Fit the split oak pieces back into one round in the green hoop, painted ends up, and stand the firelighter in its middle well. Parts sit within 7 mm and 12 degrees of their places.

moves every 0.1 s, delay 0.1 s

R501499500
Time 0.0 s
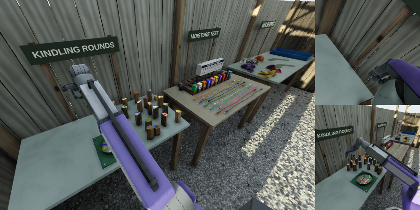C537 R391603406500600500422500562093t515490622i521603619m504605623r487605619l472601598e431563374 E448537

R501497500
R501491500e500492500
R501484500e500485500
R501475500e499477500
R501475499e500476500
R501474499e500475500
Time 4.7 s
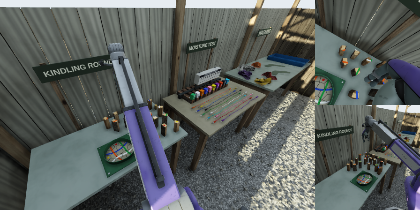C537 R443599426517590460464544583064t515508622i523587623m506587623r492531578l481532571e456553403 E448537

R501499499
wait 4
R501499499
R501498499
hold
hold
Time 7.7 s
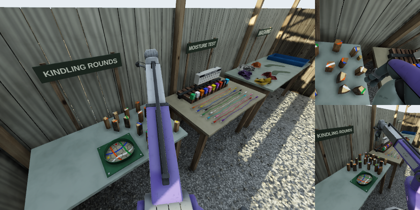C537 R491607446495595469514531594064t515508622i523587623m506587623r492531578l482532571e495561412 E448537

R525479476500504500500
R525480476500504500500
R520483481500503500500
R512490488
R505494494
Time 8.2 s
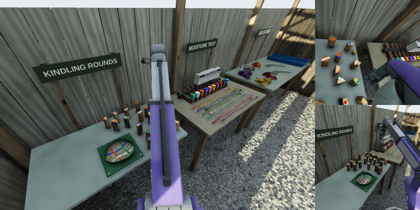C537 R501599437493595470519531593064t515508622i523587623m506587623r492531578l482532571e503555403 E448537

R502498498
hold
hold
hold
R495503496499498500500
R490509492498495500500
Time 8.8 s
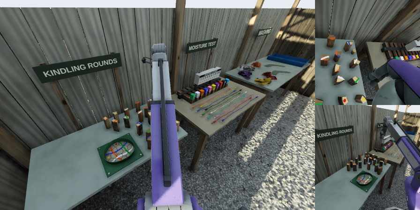C537 R502598436493595470519531593064t515508622i523587623m506587623r492531578l482532571e504554402 E448537

R479519485495490501500
R471527480494486501500
R464532475492482501500
R462535473492481500500
R461535473491480500500
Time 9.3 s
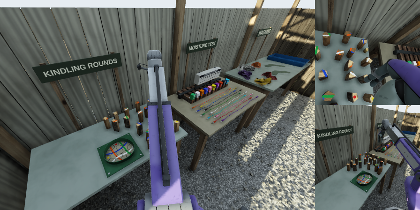C537 R492608429499593462504538593064t515508622i523587623m506587623r492531578l482532571e498562399 E448537

R461535473491481499500
R461536473491481499500
R461536472491481499500
R461535472492481498500
R461535472492480497500
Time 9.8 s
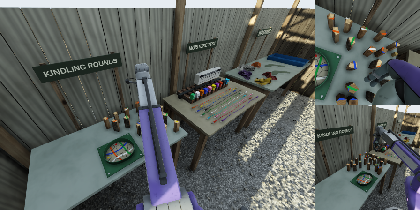C537 R475625415514586451476551583064t515508622i523587623m506587623r492531578l482532571e483576395 E448537

R460536472492480497500
R461535472492481497500
R462535472493482496500
R465532475494483496500
R474524481495487497500
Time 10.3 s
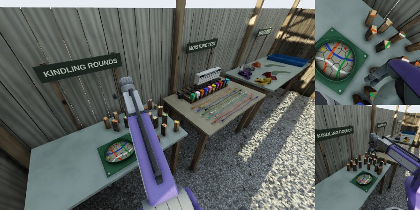C537 R457641402536578449456562565064t515508622i523587623m506587623r492531578l482532571e464591389 E448537

R483515488497492499500
R493507494498496500500
R498502497
R500499499500500500500
hold
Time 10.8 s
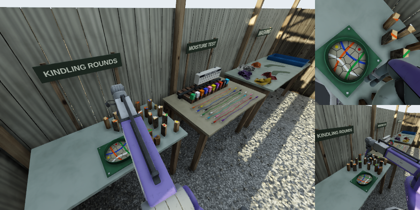C537 R450649397545574450450567555064t515508622i523587623m506587623r492531578l482532571e455598387 E448537

R501499500
R499501502501500501500t500503500m500497500
R494503506502500502500i500499500
R485507513504499503500m500498500
R476511523506498505500i500498500
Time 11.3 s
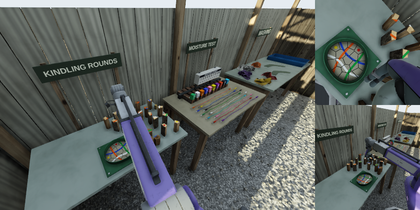C537 R449649397544575451450566556061t515510622i523587623m506585623r492531578l482532571e455598387 E448537

R468515530508497508500t500506499i500499500m500496499r500500499l501500499
R464518535509497509500t499499500i500501500m500499500l501501500
R461519536510496510500t500501500i500501500m500499500
R461519537511496510500t500497500i500499499m500502500
R461519536511496510500i500498500
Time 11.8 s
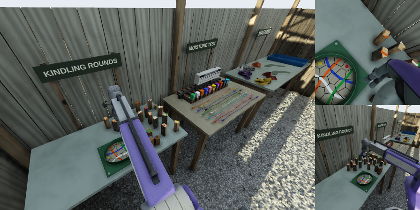C537 R434657411537585462441553560058t515512622i523586623m506583623r492531578l482532570e446603394 E448537

R461519536510497511500
R462519536510497511500
R461519537510497511500
R462519536510497511500
R461519537510497511500
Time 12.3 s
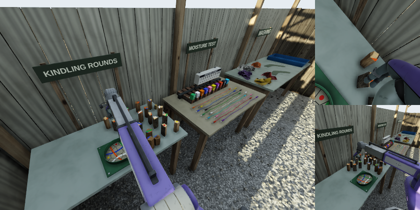C537 R415666429525594477430534563059t515510622i523584623m506584622r492531578l482533570e437611403 E448537

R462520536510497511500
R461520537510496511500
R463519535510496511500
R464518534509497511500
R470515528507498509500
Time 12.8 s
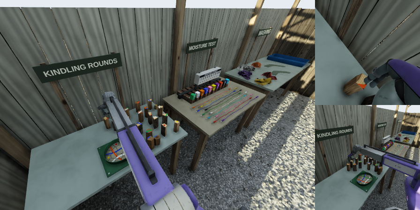C537 R396676446510599492423512562059t515510622i523584623m506584622r492531578l482533570e428622414 E448537

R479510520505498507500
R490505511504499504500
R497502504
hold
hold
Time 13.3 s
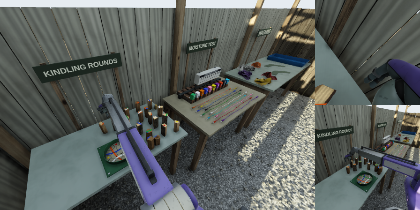C537 R386681455500600500421500561059t515510622i523584623m506584622r492531578l482533570e424629420 E448537

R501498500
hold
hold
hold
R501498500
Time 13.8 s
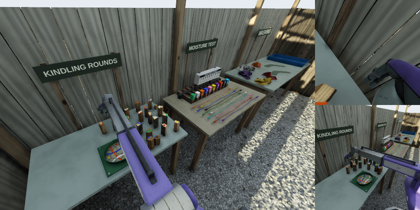C537 R386681455500600500421500561059t515510622i523584623m506584622r492531578l482533570e424629420 E448537

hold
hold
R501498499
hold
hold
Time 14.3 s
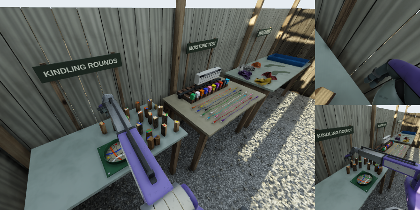C537 R386681455500600500421500561059t515510622i523584623m506584622r492531578l482533570e424629420 E448537

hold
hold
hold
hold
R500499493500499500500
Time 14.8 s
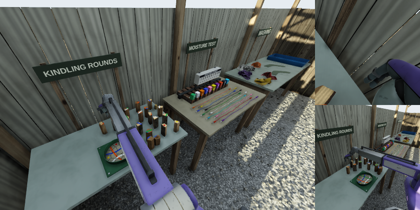C537 R386680455500600500421500561059t515510622i523584623m506584622r492531578l482533570e424629420 E448537

R498499485
R494500471500498500500
R492500463500497500500
R492500464500497500500
R495499473500498501500
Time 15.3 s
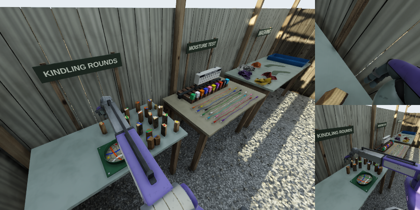C537 R384681447500600500419500559059t515510622i523584623m506584622r492531578l482533570e423629412 E448537

R497499485
hold
hold
hold
hold
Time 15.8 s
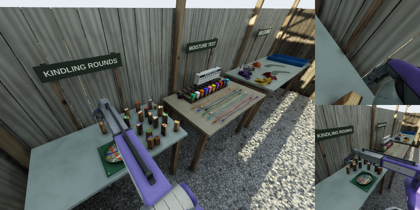C537 R383681440500600500418499557059t515510622i523584623m506584622r492531578l482533570e422630406 E448537

R500503500
R500508500500499499500m500499500
R500515500t500504500i500497499m500497500
R500520500i500497499
R501522499t500502500i501500500
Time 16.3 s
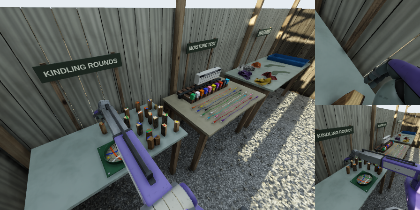C537 R382685440500600500418500557055t515512622i523582623m506583622r492531578l482533570e422632406 E448537

R501520499t500512498i500495500m500493499r500499497l501499498
R501513499t499500500m500498500r499500500l500500501
R501508500t500499500i500491500m500496500l500500501
Rt500493501i500491500m500495501r500500501
Ri500490500m500491500
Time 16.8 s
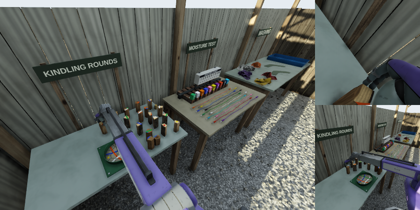C537 R382692440501600500418500557046t515515621i524575623m506577622r491531578l481532570e421639406 E448537

Ri500496500m500490500
Ri500496500m500495500
Rt500503500i500499500m500501500
Rt501518497i499493499m500495498r500500497l501500498
Rt502531492i498487497m499487495r500499496l502499496
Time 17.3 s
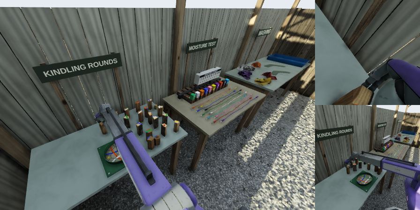C537 R382692440501600500418500557041t515513622i524568623m506570623r491531578l482532570e421639406 E448537

Rt503537488i498481494m499481492r500499496
Rt503534489i498480494r500499496l502499496
Rt503537487i497477493m499478491r500499496l501499496
Ri497478494r500499496l501499496
Rm500479492r500499496l501500496
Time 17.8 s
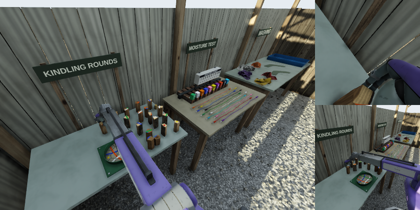C537 R382692440501600500418500557037t515516622i523567623m505569622r492530573l483530564e421639406 E448537

Rr500499496l501500497
Rr500499496l501500497
Rm498480492r500499496
R500500499
Rr500500496l500501499
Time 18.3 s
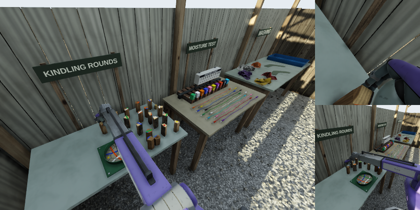C537 R382692440501600500418500557037t515516622i524566623m507569623r492528568l484530559e421639406 E448537

R501500499
R501500499
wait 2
R501495499500502500500
R501489499500504500500
R501474500500508501500
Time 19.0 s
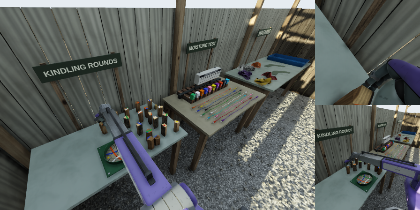C537 R382692440501600500418501558037t515516622i524566623m506569623r492528565l483531557e421639406 E448537

R501460500500513501500
R501447500500517500500
R500441499500518500500
R500440498500519500500
R501442495500520500500
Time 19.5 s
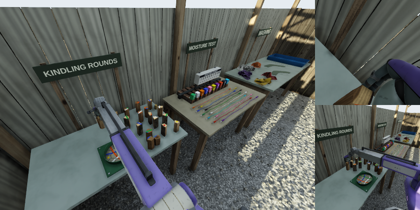C537 R382671440500600500434500575037t515516622i524566623m506569623r492528565l483531557e419624402 E448537

R505455484500521500500
R507469472500521500500
R510484459500522499500r500501498l501500500
R512493452500522499500
R513498448500522499500
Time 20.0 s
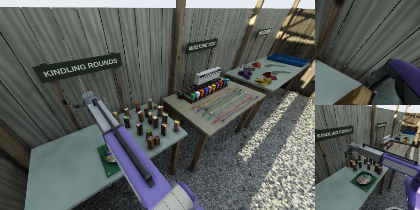C537 R385655429500600500463500593037t515516622i524566623m506569623r492529565l483531557e416608388 E448537

R513499447500522500500
R513499448500522500500
R513500447500522499500
R513500447499522499500
R513500447499522499500
